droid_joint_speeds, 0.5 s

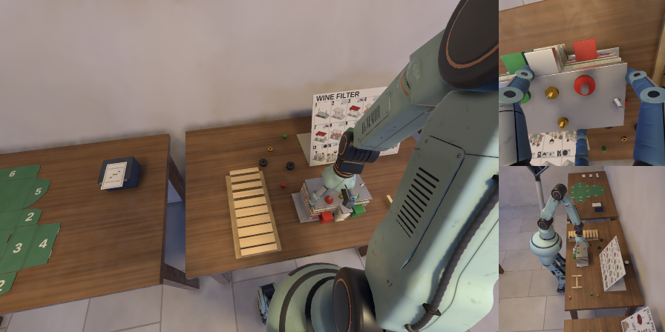R joints 20 20 138 1 18 -71, 300 -122 119, -1 -3 -100, 64 77 -2, 131, tips 0 -79 147, 61 36 148, -62 35 148. Torso joints 314. Base. Head -10 56. Camera 39 197 754, 55 -10 -83, -17 -98 0

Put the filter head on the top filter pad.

[0.00, 0.06, 0.00, -0.01, -0.07, 0.01, 0.18, 0.000, 0.000, 0.000, 0.000, 0.000, 0.000, -0.002, -0.001, 0.001, 0.000, 0.000, 0.000, 0.000, 0.00, 0.00]
